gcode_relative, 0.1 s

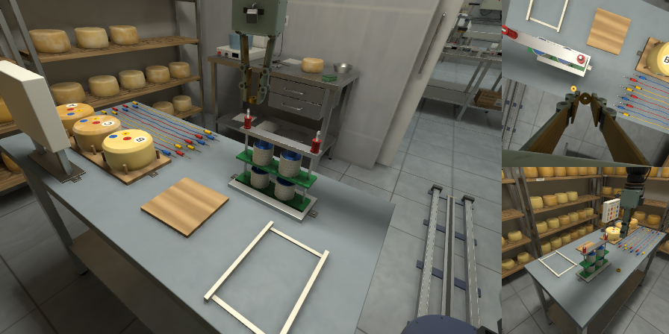R 935 97 254, 1 0 -100, 98 21 1, 29. Base. Camera 529 717 496, 45 -70 -56, -82 -57 6

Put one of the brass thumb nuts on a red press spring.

G91 G1 X-8.5 Y17.2 Z7.0 A-0.1 B0.2 C3.6 S23.3
